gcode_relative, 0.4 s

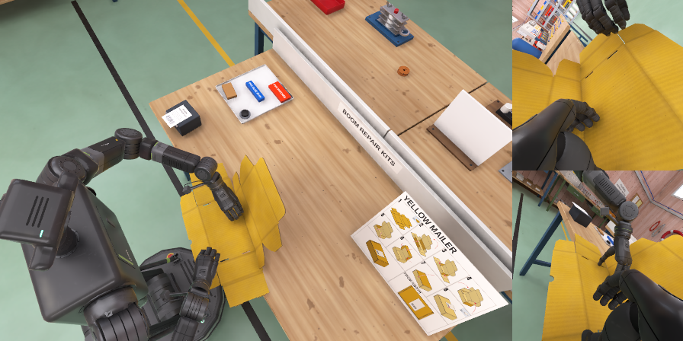R 234 -90 855, 22 24 -95, 57 75 32, 45, tips 15 17 124, 21 77 125, 4 77 125, -12 78 122, -27 80 110. L 410 66 817, 16 -1 -99, 0 100 -1, 78, tips 16 -1 125, 22 -95 125, 4 -93 125, -13 -94 122, -28 -95 107. Base. Camera 243 -389 2060, 26 39 -89, 85 -53 1

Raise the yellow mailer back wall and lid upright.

T1 G91 G1 X-36.8 Y-83.7 Z-14.0 A-7.8 B3.7 C-0.5 S45.7
T2 G91 G1 X-0.8 Y-0.4 Z2.8 A-0.5 B0.2 C-0.1 S79.5
T2 M100 (thumb) -1.4 1.0 0.4
T2 M100 (index) -1.4 0.9 1.1
